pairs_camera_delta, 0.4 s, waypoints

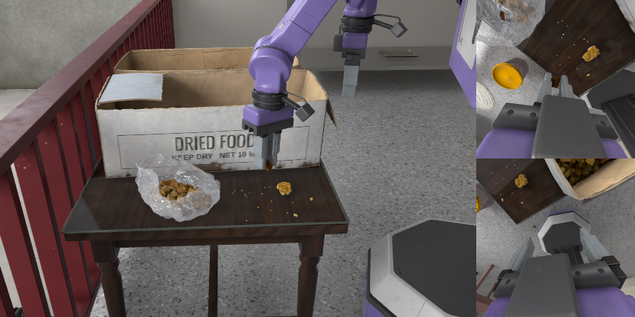R 257 -167 1013, 1 89 45, 27 -44 86, 94. L 57 3 926, -3 89 45, 82 -24 52, 19. Camera 1027, -1 -89 -45

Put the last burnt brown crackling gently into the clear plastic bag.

L: position x=-167 y=+19 z=-14 rotation rx=-0.3 ry=+13.0 rz=+9.2 grip=-2
